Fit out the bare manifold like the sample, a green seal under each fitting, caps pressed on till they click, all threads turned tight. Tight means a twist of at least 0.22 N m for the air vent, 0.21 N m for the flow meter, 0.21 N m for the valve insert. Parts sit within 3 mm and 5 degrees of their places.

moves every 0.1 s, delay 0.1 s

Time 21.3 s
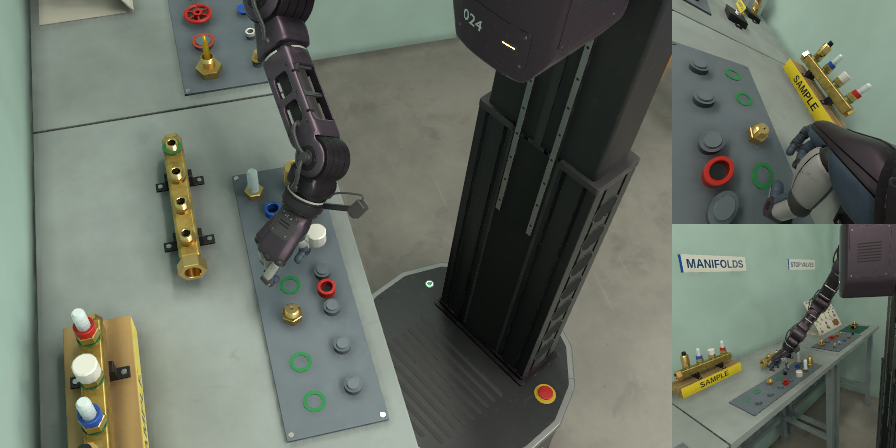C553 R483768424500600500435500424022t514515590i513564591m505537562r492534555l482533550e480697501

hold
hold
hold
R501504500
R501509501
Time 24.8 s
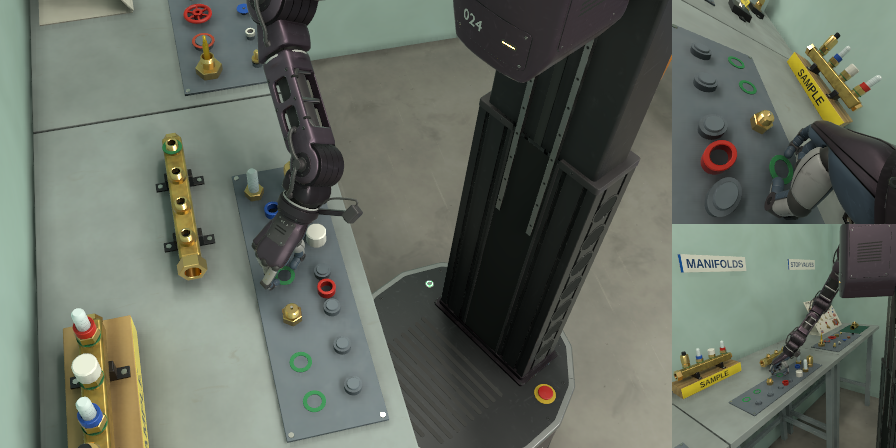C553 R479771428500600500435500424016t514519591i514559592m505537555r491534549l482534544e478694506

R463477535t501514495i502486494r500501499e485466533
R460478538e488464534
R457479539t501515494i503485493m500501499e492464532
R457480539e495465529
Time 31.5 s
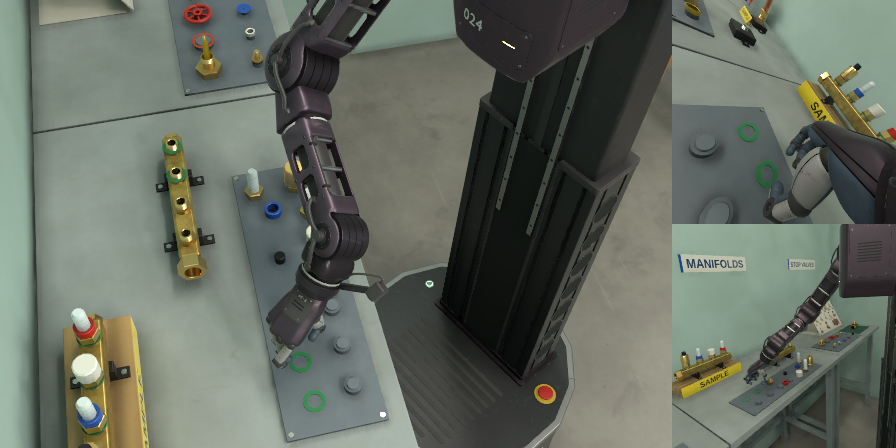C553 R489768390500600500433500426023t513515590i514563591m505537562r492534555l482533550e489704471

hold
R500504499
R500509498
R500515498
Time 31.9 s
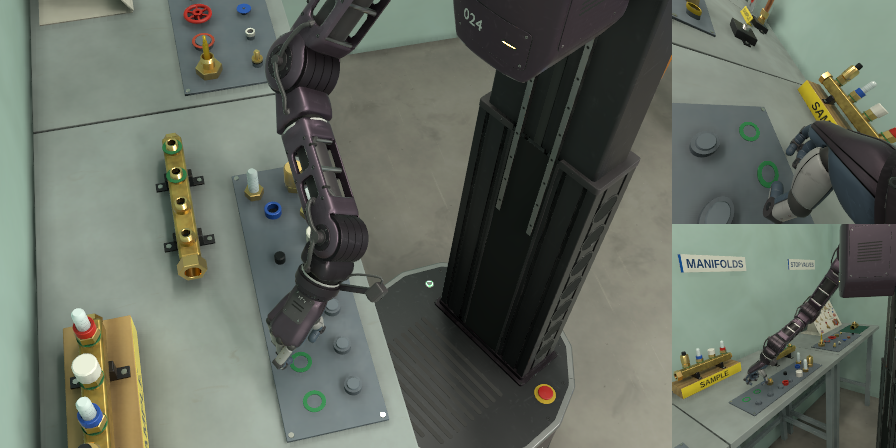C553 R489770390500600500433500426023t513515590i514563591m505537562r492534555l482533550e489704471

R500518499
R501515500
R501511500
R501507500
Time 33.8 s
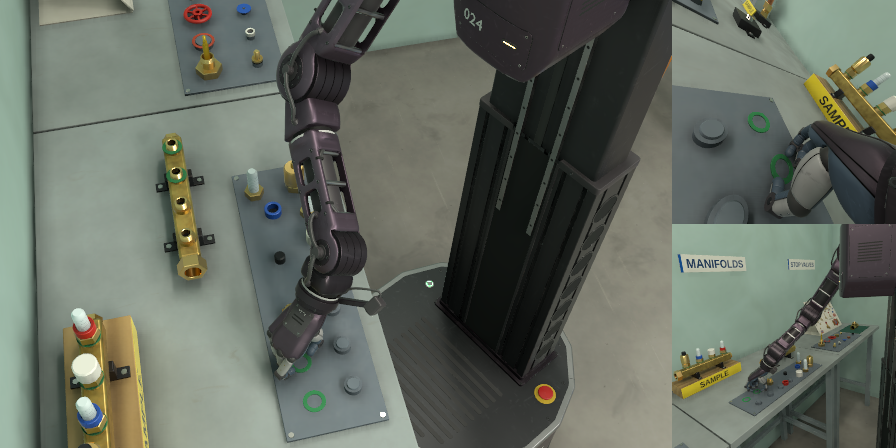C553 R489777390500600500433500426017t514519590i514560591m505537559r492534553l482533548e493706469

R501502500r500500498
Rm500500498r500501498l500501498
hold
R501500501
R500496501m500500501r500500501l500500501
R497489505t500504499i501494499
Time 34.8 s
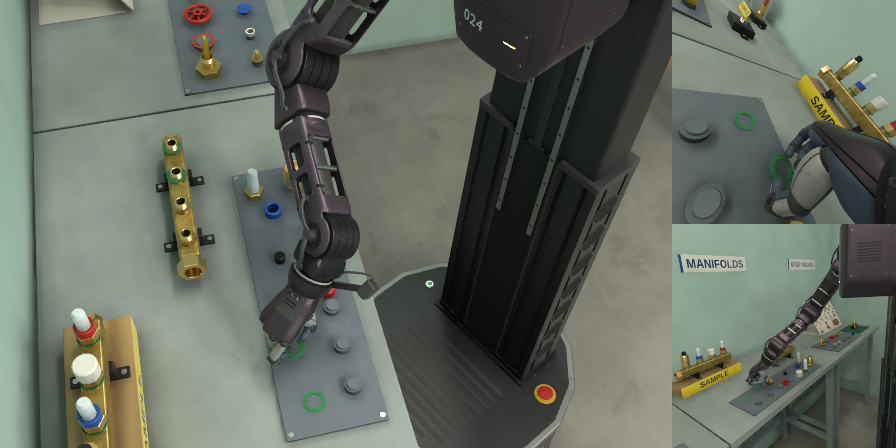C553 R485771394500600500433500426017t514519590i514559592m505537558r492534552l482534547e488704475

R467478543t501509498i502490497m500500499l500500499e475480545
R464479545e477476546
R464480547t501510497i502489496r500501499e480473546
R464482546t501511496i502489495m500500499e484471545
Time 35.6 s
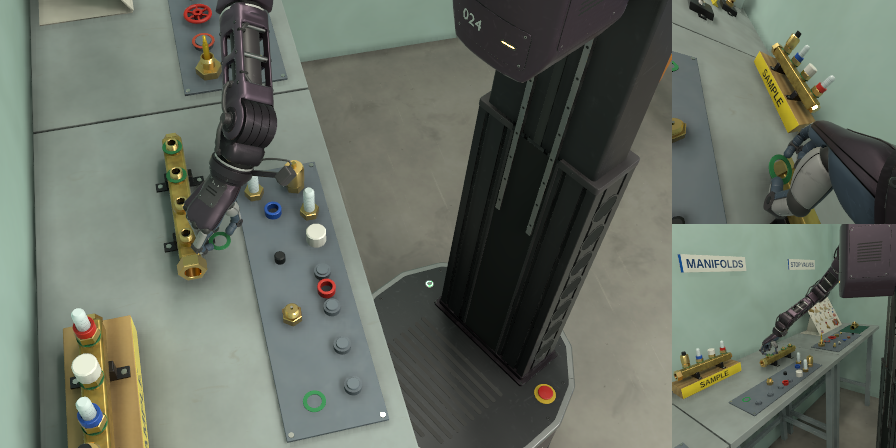C553 R455754432500600500433500426017t515518591i515559592m505537556r492535550l482534545e471682511

R469489539t500516494i502485493m500500498r499500499l500501499
R476492531
R483495522t501517493i503484492r500501499
R490498513
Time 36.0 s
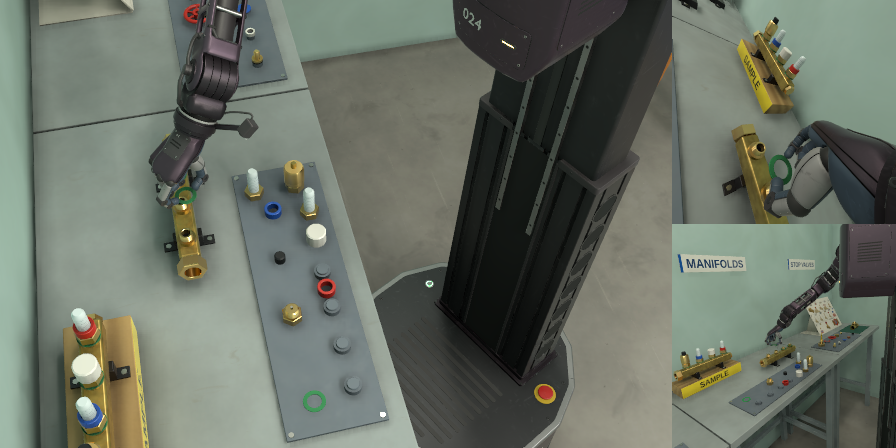C553 R442749449500600500433500426017t514518591i514559592m505537555r491535549l482535544e471672523

R495500506t501518492i504483491m500501499r500501499l500500499
R499501502
hold
R501501500
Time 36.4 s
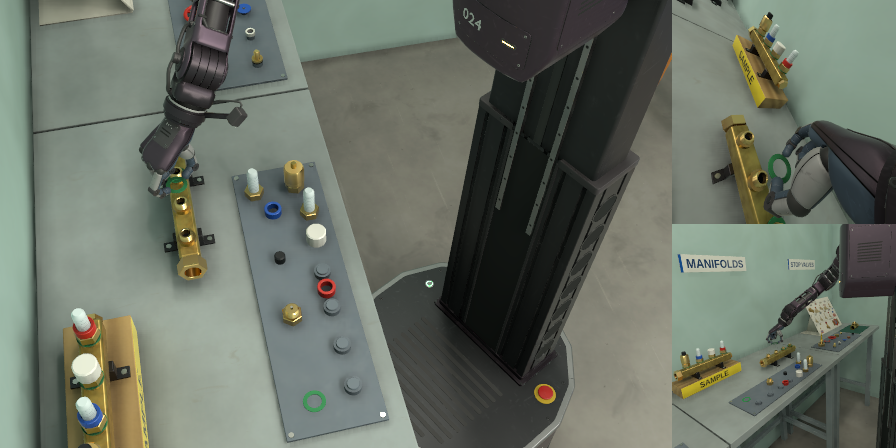C553 R438749453500600500433500426017t514519591i518559592m505538554r492536548l482535544e471670525

hold
hold
hold
R501507500t503519492i498482490m500500499r500500499
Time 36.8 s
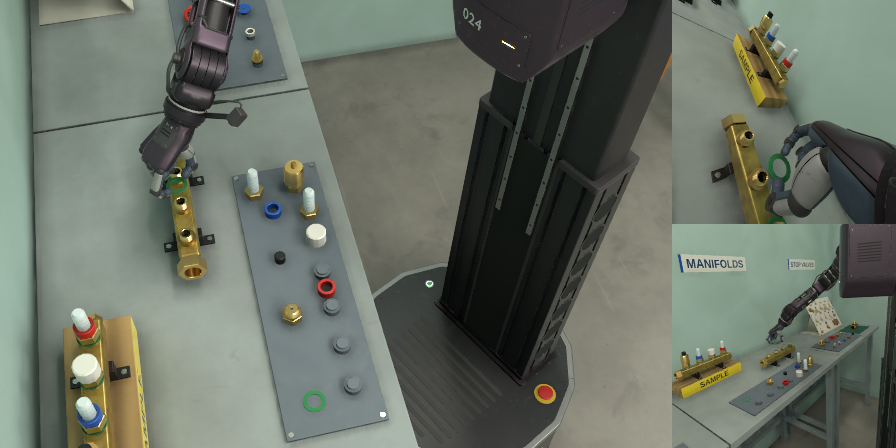C553 R438749453500600500433500426017t513519591i519559592m505538553r491536548l482535543e471670525

R501515500
R501519500
R501517500500501500500
R501514500500506500500
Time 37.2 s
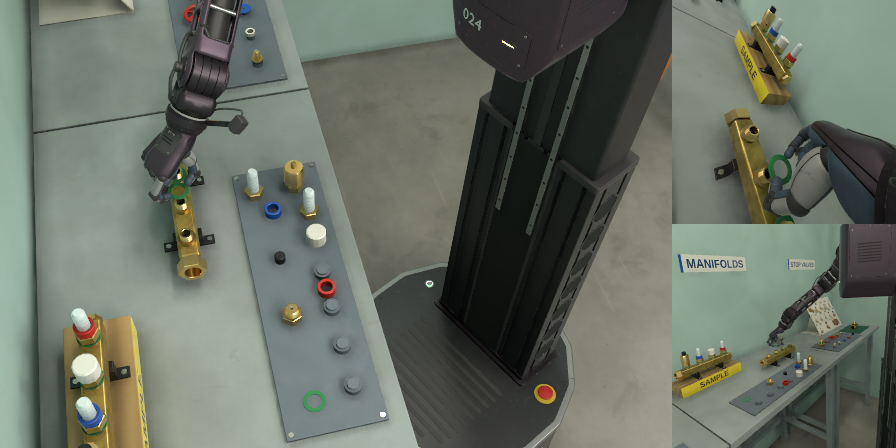C553 R438755453500600500433500426017t516519591i514558592m505538553r492536547l482535543e472673523

R501511500500513501500
R502507500500523500500e506515495
R502504500500532500500e506517493
R502503499500538500500e506519489
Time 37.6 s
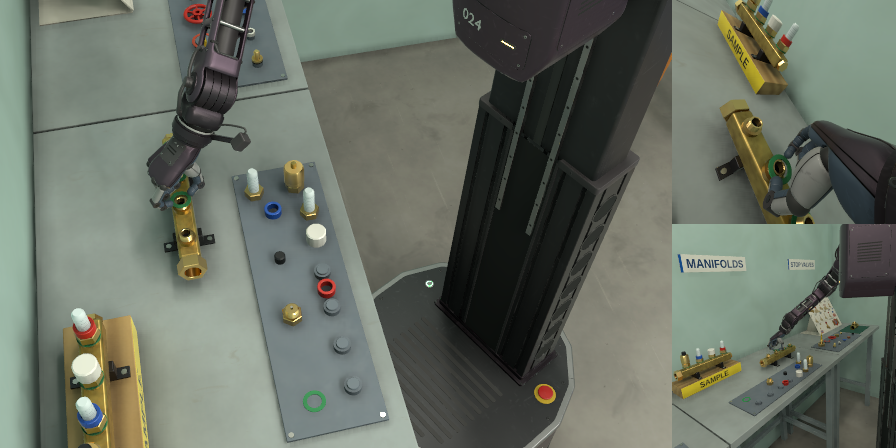C553 R439760453501600500417501444017t516519591i514559592m505538552r492536547l482535543e474680521

R501504500501539501500
R502504500501539500500
R502505500500538500500
R502506500500534500500
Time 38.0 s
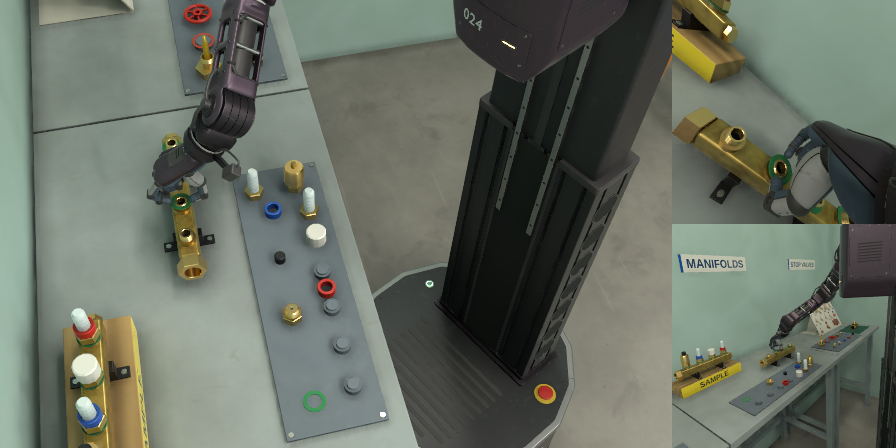C553 R439761453500600500400500497017t515519591i514559592m505538552r492536547l482535543e477689514

R502508500501528500500
R502509500501519500500e502510483
R502510500501511499500e500505488
R501508500501505499500
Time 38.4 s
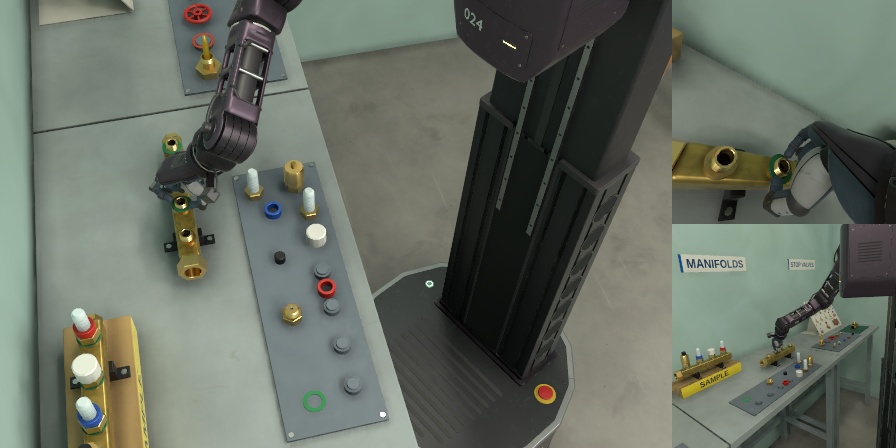C553 R439762453500600500405500530017t516519591i514559592m505538552r492536547l482535543e478693508

hold
hold
R501507500500500499500t500514495i502486494
Rt500505499i501495499e498498498
Rt500499500i500501500
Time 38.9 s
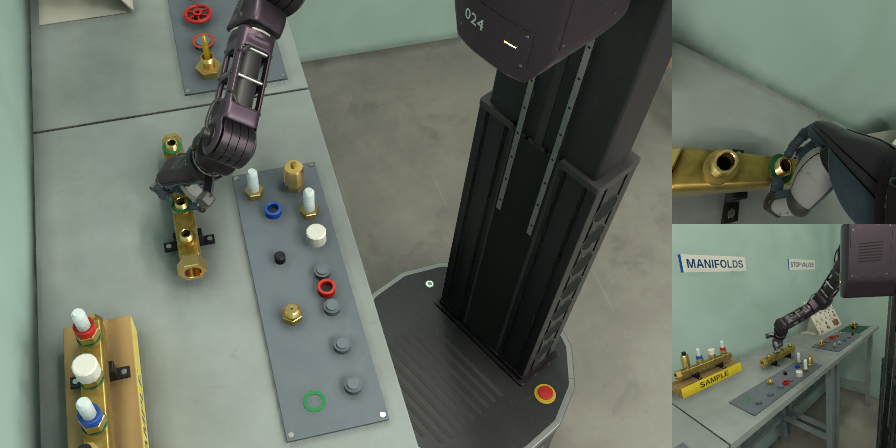C553 R439763453500600499406500535017t515519590i514559591m505538552r492536547l482535543e478693506

R501505500501499499500t500496500i500503500
R503500498501494500500
R505492493500489501500i500502501
R513486484499484504500
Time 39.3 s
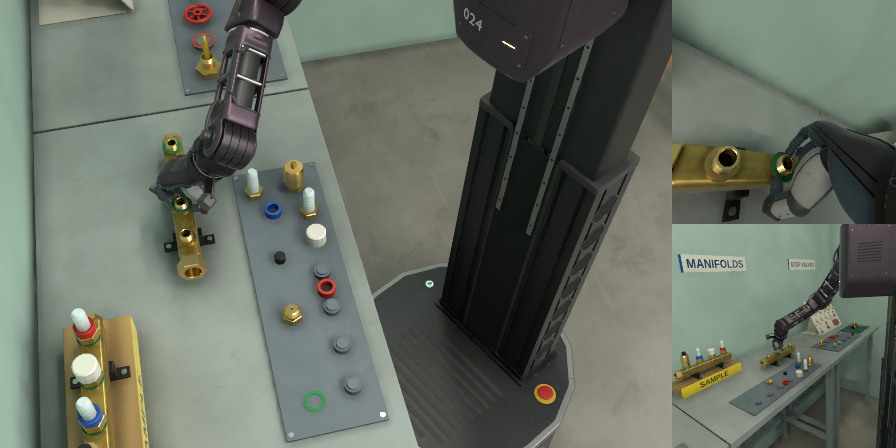C553 R440763453500600500405500532022t515516590i514562591m505538552r492536547l482535543e477693507

R520486474497479507500
R528490464495476513500i499501500m500499504r500498502l500500501
R532495458492476518500t499500500m500500505r500499504l500500503e509512494
R535499455489477520500m500500505r500499503l500499503e512517490
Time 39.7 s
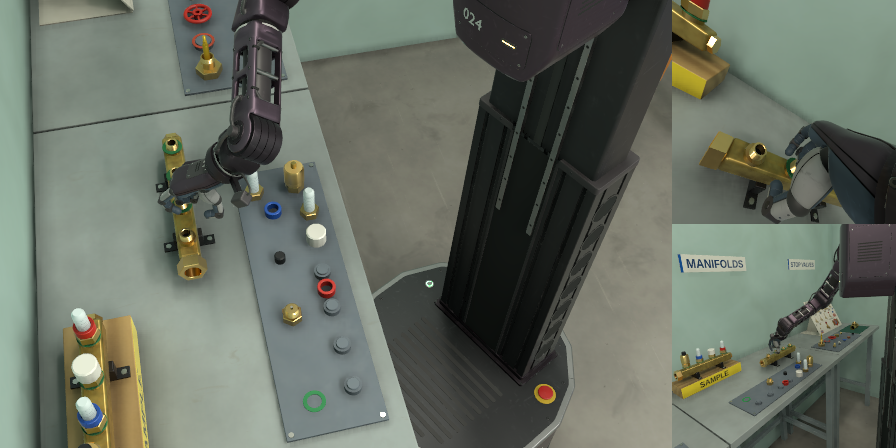C553 R447758443490599495401490505023t515515590i514563592m505538553r492536548l482535543e478693508

R537502453488477519500m500500505l501498503e515519486
R536504453490478515500m500499504r500498503l501499503e514518482
R535505452493479511500m500499504l501499503e512516478
R534506451497480505500r500499503l500500502e508512473
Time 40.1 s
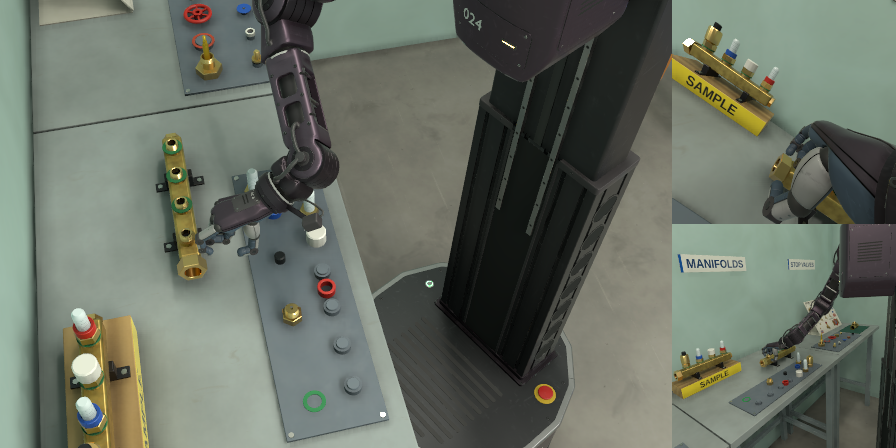C553 R463759421469591471412461473023t514515590i513564592m505537561r492534552l482533548e485702499

R533506451503481499500e503506469
R533507449510481494500l500500501e499501461
R532507449515482491500r500501501e497496454
R532508449519482489500e498492447
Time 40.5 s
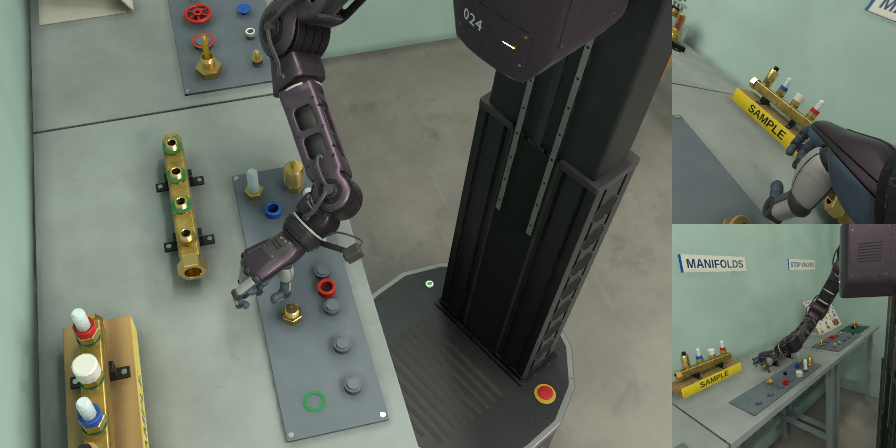C553 R477762400480594471422467447023t514515590i513564592m505536562r492533554l482533550e486703483

R531509451520483489500e501488442
R528508456518485491500
R525507462514487494500
R519506474508491496500
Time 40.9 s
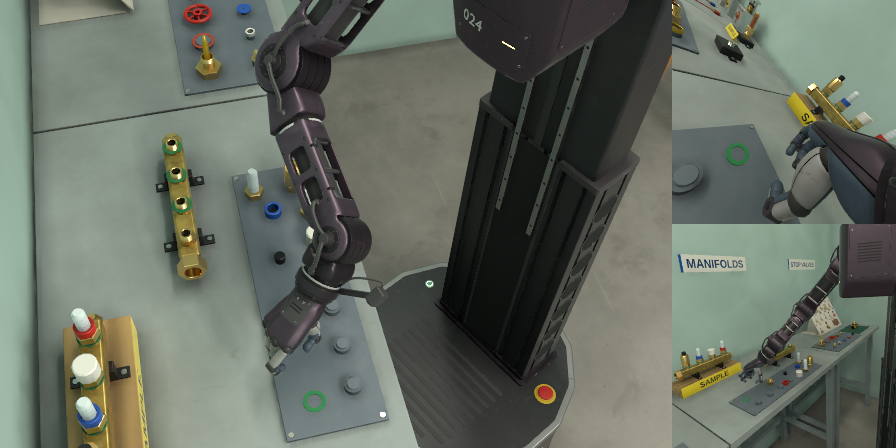C553 R489766381497600494434494425023t514515590i513564592m505536562r492534555l482533550e489699460

R513505483504494498500
R507504491
R503503496501498500500
hold
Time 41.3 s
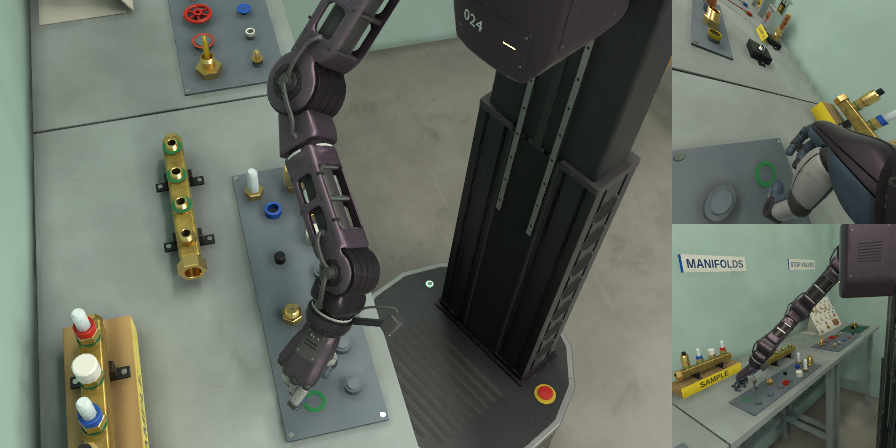C553 R494768375500600500440500420023t514515590i513564592m505536562r492534555l482533550e492698454

R501500499
hold
hold
hold
R501504500
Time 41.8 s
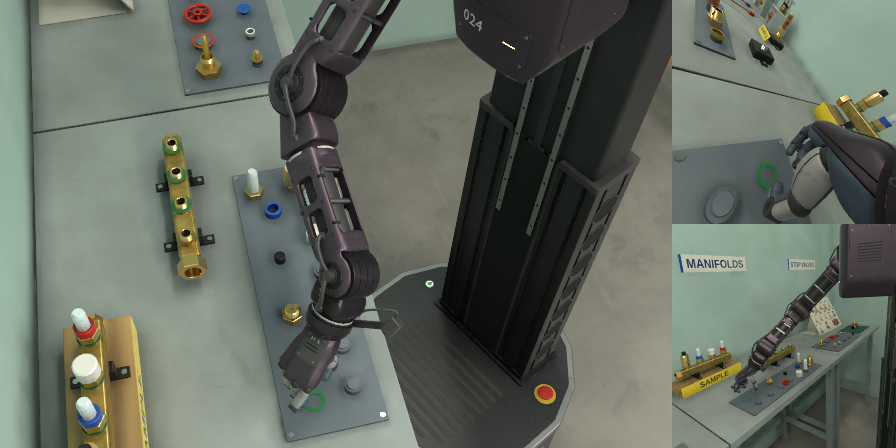C553 R494769374500600501441501419023t514515590i513564592m505536562r492534555l482533550e492698454

R500509500
R500514499
R500517500
R501516500
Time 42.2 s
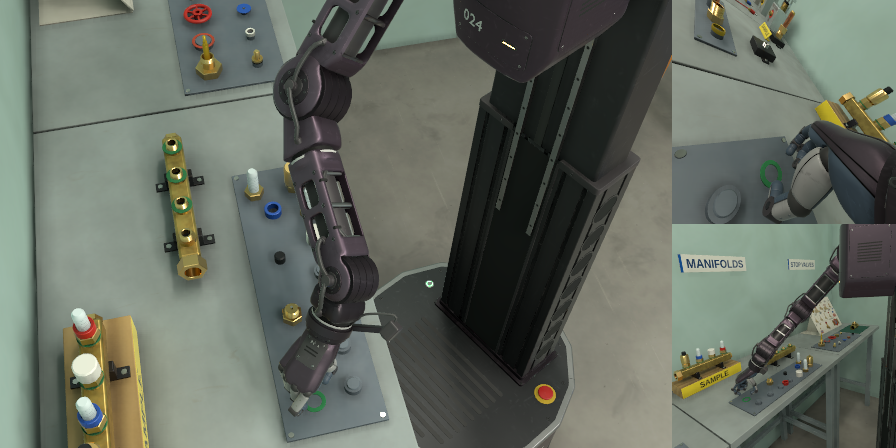C553 R494772374500600501441501420023t514515590i513564592m505536562r492534555l482533550e494699453

R501512500
R501507500
R501504500
hold
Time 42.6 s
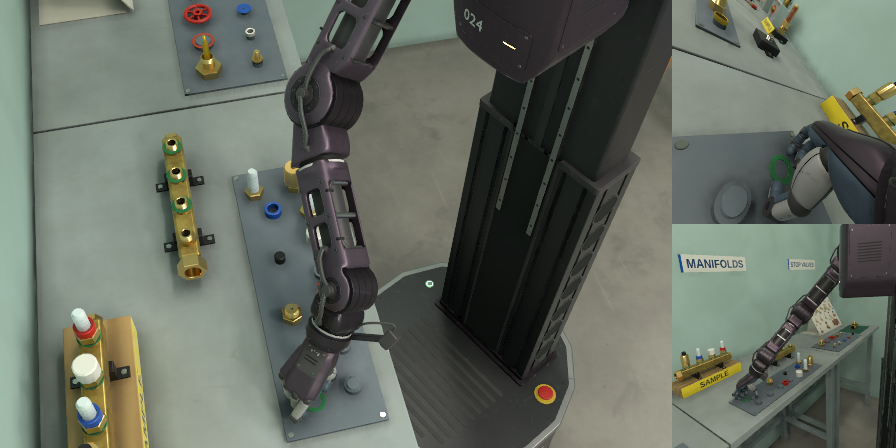C553 R494777374500600500441500420022t514515590i513564591m505536562r492534555l482533550e498701452

hold
Rt500504500i500496501
hold
Ri500496501
Rt500503500i500496501
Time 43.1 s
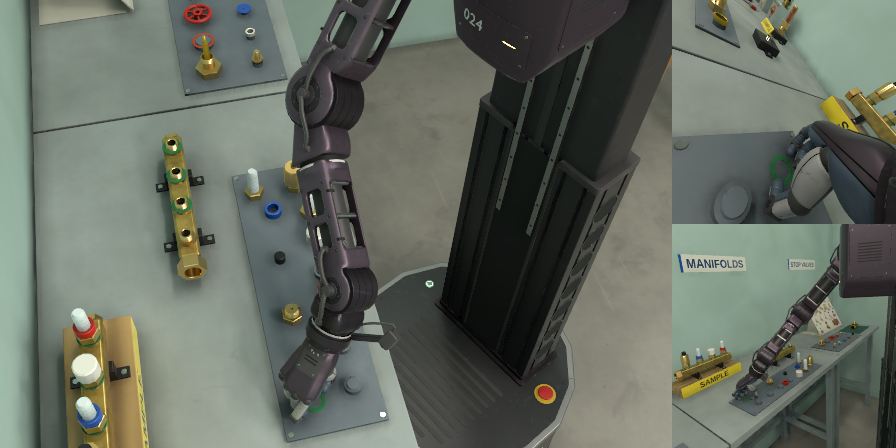C553 R494777374500600500441500420019t514517590i514561591m505536562r492534555l482533550e498701452

Ri500496501
Rt500498500i500500501
Rt500501500i500498500m500500499l500500499
Rt500503499i500497499m500500497r500500498l500500498
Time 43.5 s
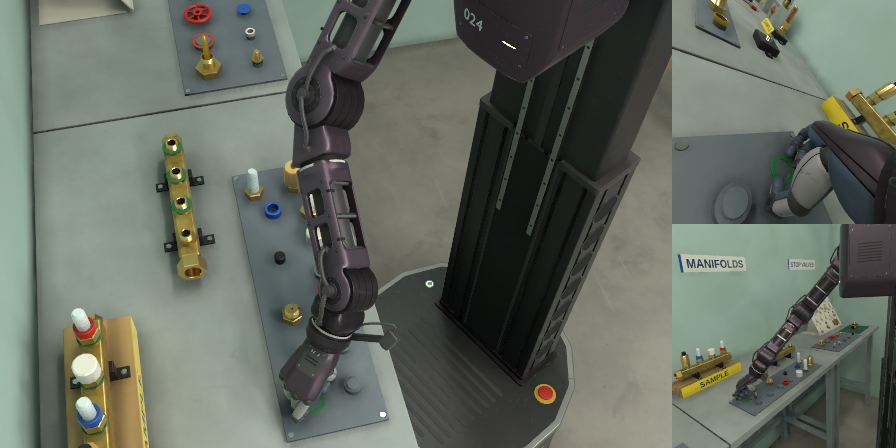C553 R494777374500600500441500420017t514518590i514559591m505536562r492534555l482533550e498701451

Rt500504499i500496499
Ri501495499m500500497r500500498l501500498
Rt501504499i501494499m500500497r500500498l501501498
Rt501505499r500500498
Rt501506499i501493499m500500497r500500498l500500498
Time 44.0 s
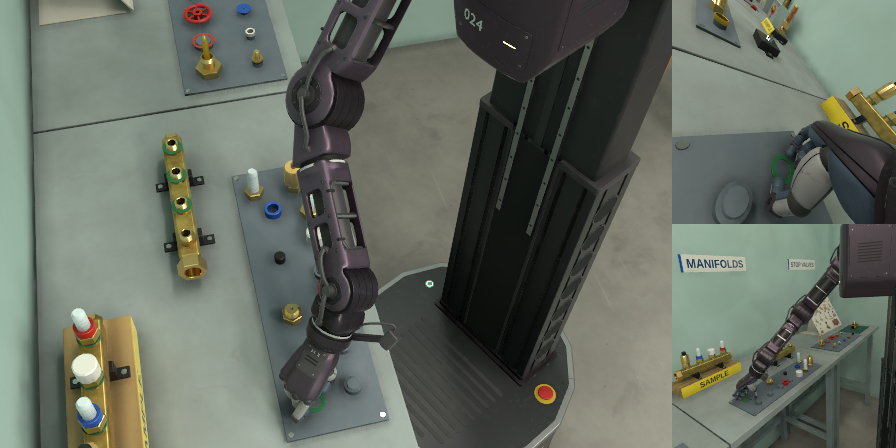C553 R494777374500600500441500419017t514519590i514560591m505536558r492534553l482533547e498701452

R501502501i501492498r500500498l500500498
R499499503t500508498i501491498m500501498
R497495506m500501500r500501499l500501499
R491490512t501510497i502490497e481495514
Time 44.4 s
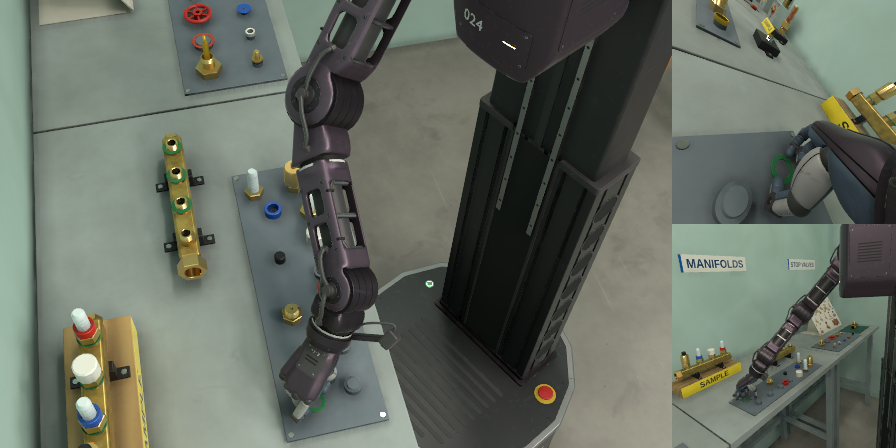C553 R494777375500600501441500420017t514519591i514559591m505537555r492534550l482533545e496701453

R485485519t501511496i502489495
R477482528t501512496i502488495
R472480535
R467478541t501513495i502487494m500500499r500501499e465484544
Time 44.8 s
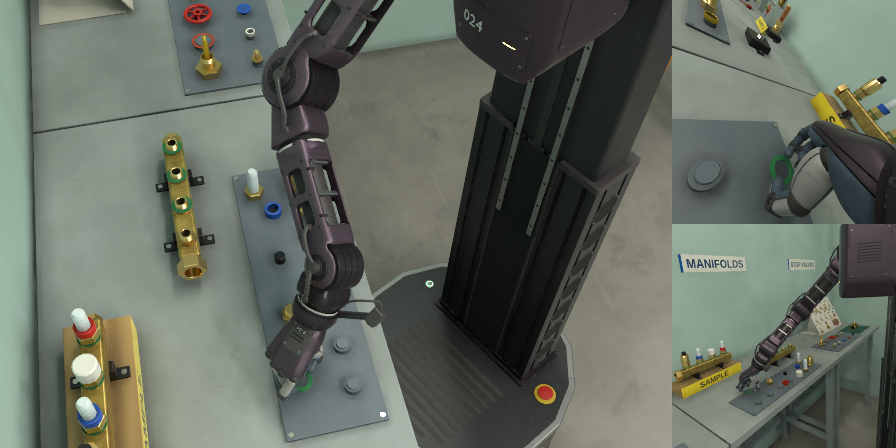C553 R488772382500600501441500420017t514519591i514559592m505537556r492535550l482534545e488699461

R466478544500499500500e467480545
R464478546t501515494i502486493e470477548
R464479545e476476546
R463480546t501516494i503485493m500500499r499500499l500500499e480474546
